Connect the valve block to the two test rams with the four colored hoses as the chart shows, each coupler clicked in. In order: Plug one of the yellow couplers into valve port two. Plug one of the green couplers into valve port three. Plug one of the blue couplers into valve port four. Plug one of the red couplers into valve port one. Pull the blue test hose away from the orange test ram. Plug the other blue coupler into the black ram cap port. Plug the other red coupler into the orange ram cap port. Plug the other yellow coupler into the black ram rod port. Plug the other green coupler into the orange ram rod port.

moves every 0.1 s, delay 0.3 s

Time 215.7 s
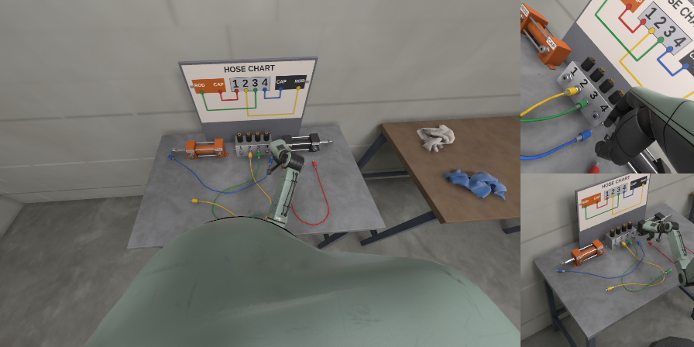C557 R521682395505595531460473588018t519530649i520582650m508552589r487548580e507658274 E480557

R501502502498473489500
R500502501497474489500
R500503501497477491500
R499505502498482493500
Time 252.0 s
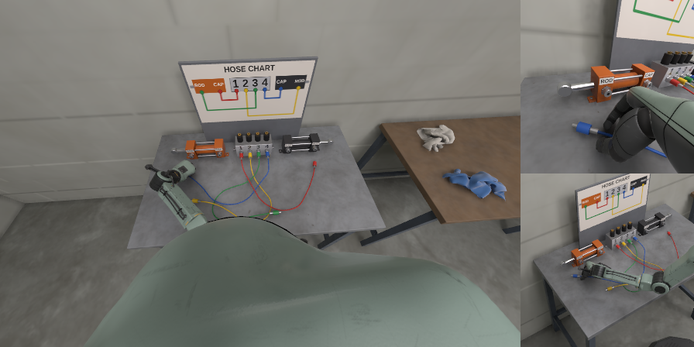C557 R394701382463589528561500579014t520532649i520580650m508551587r487549576e461650279 E480557

Rt500504501
hold
hold
Rt500502500
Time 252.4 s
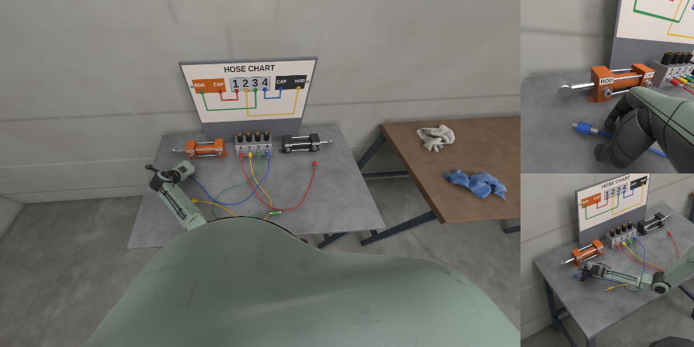C557 R394701382463589528561500579022t519527648i520583650m508552589r487549580e461650279 E480557

R497498502
R494497505499500499500
R489497508498500497500
R485497511497499495500
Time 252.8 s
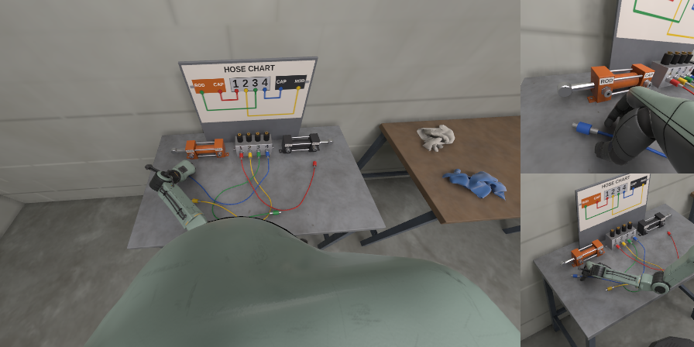C557 R393701382463589528561500579019t519529649i520583650m508553589r487549580e461650279 E480557

R484499511496499494500
R486501510496500495500
R489502507497500497500
R493502504
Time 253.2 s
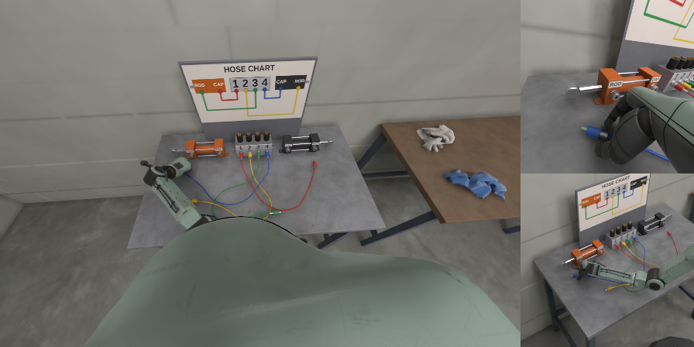C557 R388700386468591525560500580019t519530649i520583650m508553589r487549580e455645285 E480557

hold
hold
Rt500501500i500499500
Rt500504500i500496500
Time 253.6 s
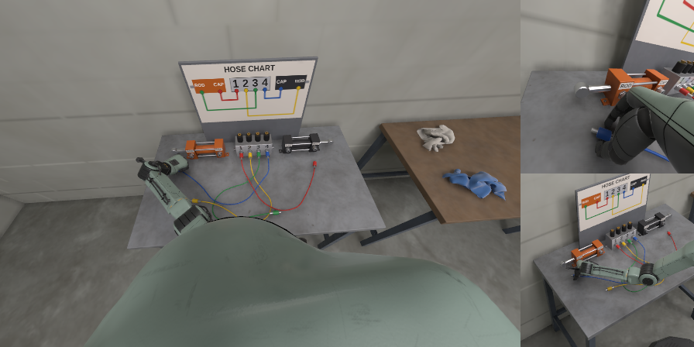C557 R384701388471593521560500580019t519530649i520583650m508553589r487549580e447638291 E480557

Rt500505500i500495500
Rt500505500i500495500
R500500501t500505500i501495500
Rt500504500i501495500
Rt500504500i501495500
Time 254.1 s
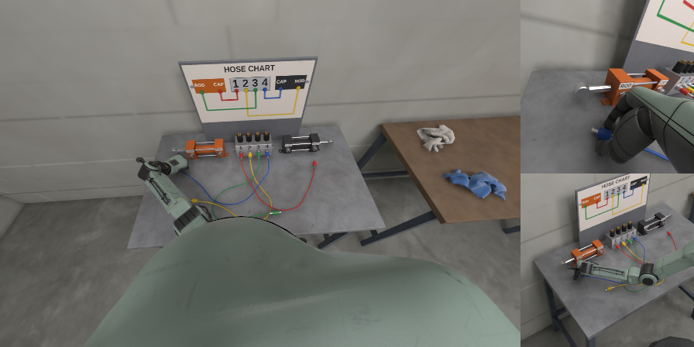C557 R384701388471593521560500580014t520533649i520580650m508553589r487549580e448638291 E480557

Rt499504500i500495500
Rt500505499i500495499
Rt501512496i502489496m500500497r500500497
Rt502519493i503482493m500500496r500500496
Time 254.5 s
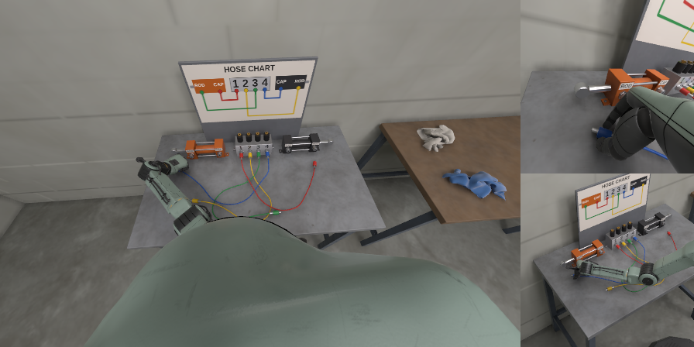C557 R384701389471593521560500580007t520537649i521575651m508553589r487549580e447638291 E480557

R500494500
R500485500t502519494i503482494m500500496r500500497
R507472500t501514496i502486496m500500496r500500497
R517463500500501500500t500508498i501492498m500500496r500500497
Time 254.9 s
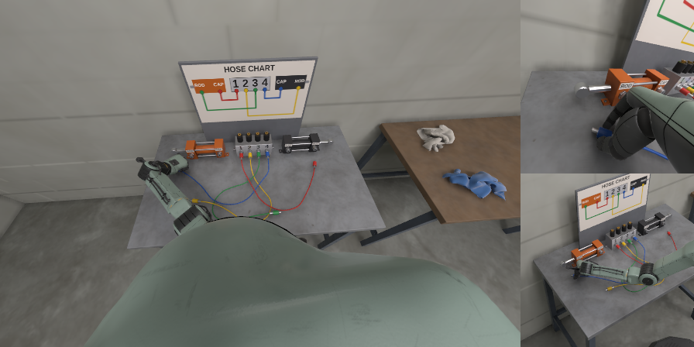C557 R384701389471593521560500580005t520539648i521573650m508553587r487549577e447638291 E480557

R534468501500503499500t500510497i501490497m500500496r500501497
R551479502499506499500t501512497i502488496m500500496r500501497
R560489502499508498500t501514496i502486495r500501497
R563496502500510497500t502516496i503484495m500500497r500501497
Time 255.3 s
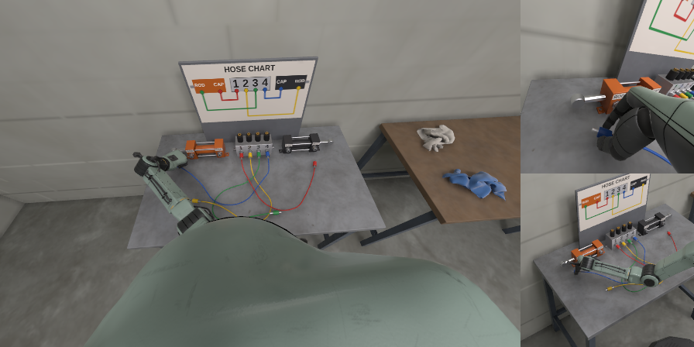C557 R388690389471593522561500579005t520539648i521573650m508553582r487549573e451640289 E480557

R564500501501512497500t502518494i503483494m500501497r500501497
R563501501501512497500t502519494i503482494
R563501501501512496500r500501499
R563501501502513496500
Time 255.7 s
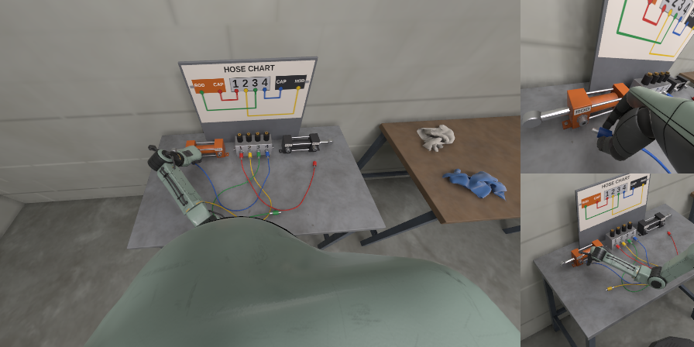C557 R416683389477594525571499570005t519539648i521573650m509553577r487550569e465649285 E480557

R563501501502513497500
R563500502501512498500
R563500502500512499500
R563500501499512499500
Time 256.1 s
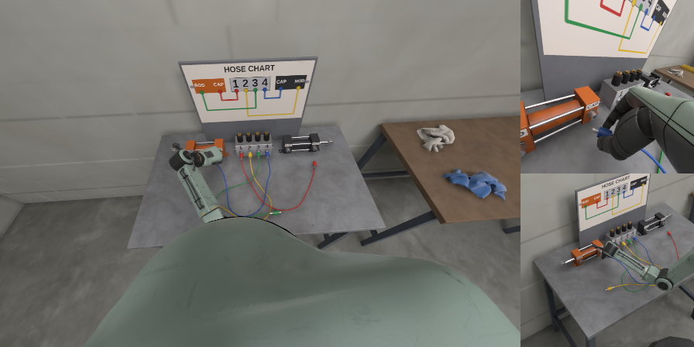C557 R441684390485594530581494558005t519539648i521573650m509554576r487551568e472653282 E480557

R563500501499512500500
R563500502499511501500
R563500502499511501500
R563499502499512502500
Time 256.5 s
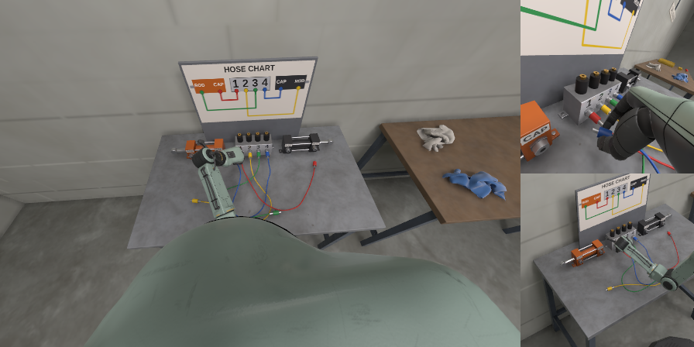C557 R472684391492594533591494540005t519539648i521573650m509554576r487551568e483656279 E480557

R563499502499511502500
R563499502500511502500
R562500502500510501500
R562501503500508501500
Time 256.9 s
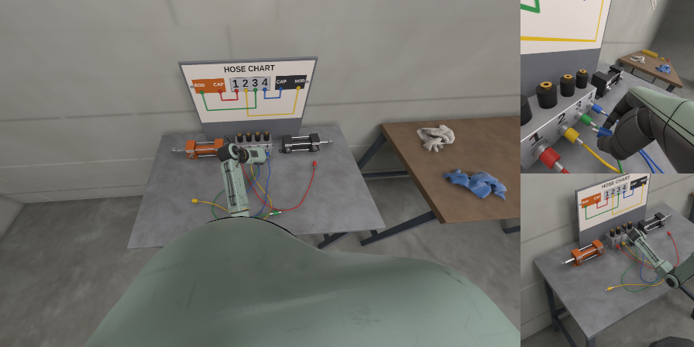C557 R497684392494594532596497526005t519539648i521573650m509554576r487551568e489656281 E480557

R558504506501506500500
R552507510501505499500
R537511514
R520514517
